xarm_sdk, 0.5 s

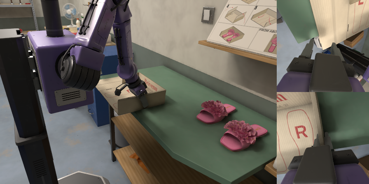R 397 -112 851, 42 -5 -90, -5 -100 4, 14. L 340 366 872, 1 -50 -87, -42 -79 45, 60. Base. Camera -76 -839 1335, 46 77 -44, 86 -51 2
right.set_servo_cartesian([397.0, -112.4, 851.5, 177.6, -25.2, -1.6])
right.set_gripper_position(127)
left.set_servo_cartesian([339.8, 365.8, 871.6, 152.6, -12.7, -21.5])
left.set_gripper_position(540)
base.move(0.0, 0.0, 0.0)

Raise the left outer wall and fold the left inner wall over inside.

right.set_servo_cartesian([397.5, -113.2, 847.8, 176.0, -25.4, -1.3])
right.set_gripper_position(80)
left.set_servo_cartesian([289.9, 381.7, 770.0, 136.1, -5.2, 2.7])
base.move(0.1, 0.0, 0.0)
